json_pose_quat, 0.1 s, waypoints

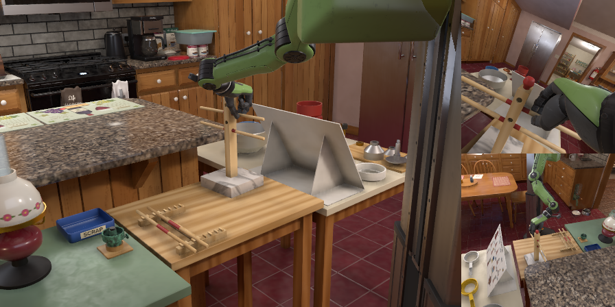R 267 -746 259, -6 -35 -93, -63 -72 31, 7, tips 15 36 124, 24 58 126, 7 58 125, -10 38 59. Base. Camera 166 660 602, 9 -94 -32, -100 -8 -3
{"arm": {"position": [0.267, -0.746, 0.259], "rotation": [0.179, 0.926, -0.332, 0.034], "gripper": 0.007, "thumb": [0.015, 0.036, 0.124], "index": [0.024, 0.058, 0.126], "middle": [0.007, 0.058, 0.125], "ring": [-0.010, 0.038, 0.059]}, "base": [0.000, 0.000, 0.000]}

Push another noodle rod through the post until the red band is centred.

{"arm": {"position": [0.267, -0.745, 0.259], "gripper": 0.014, "thumb": [0.015, 0.032, 0.125], "index": [0.024, 0.062, 0.126], "middle": [0.007, 0.062, 0.125]}}
